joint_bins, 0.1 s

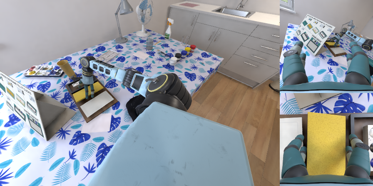R joints 45 34 -24 60 67 -85 26, 604 -301 42, 20 44 -88, 91 -42 0, 112, tips 19 -64 131, 19 65 131, -19 63 132, -19 -65 131. L joints 12 100 -39 131 44 28 140, 441 183 236, 58 -81 -7, -76 -57 32, 112, tips 19 66 131, 19 -66 131, -19 -66 131, -19 66 131. Torso joints 623. Base. Head -67 52. Camera 83 -68 566, 24 -56 -79, -92 -40 0

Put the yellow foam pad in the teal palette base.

128 128 128 128 128 128 128 254 128 128 128 128 128 128 128 128 128 128 128 128 128 128 128 128 128 128 128 255 128 128 128 128 128 128 128 128 128 128 128 128 128 128 128 128 128 128
